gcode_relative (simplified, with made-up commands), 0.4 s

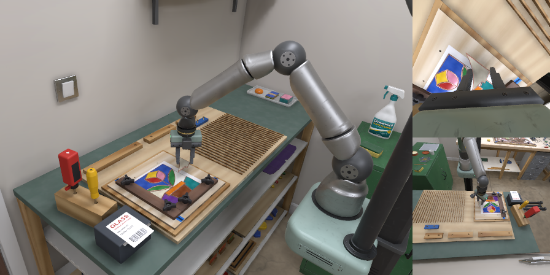R 568 164 83, 0 -1 -100, -71 -71 1, 40. Base. Camera -20 928 762, 47 -72 -51, -80 -59 8

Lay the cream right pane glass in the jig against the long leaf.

G91 G1 X0.8 Y4.2 Z-13.8 A0.0 B0.0 C0.0 S30.3
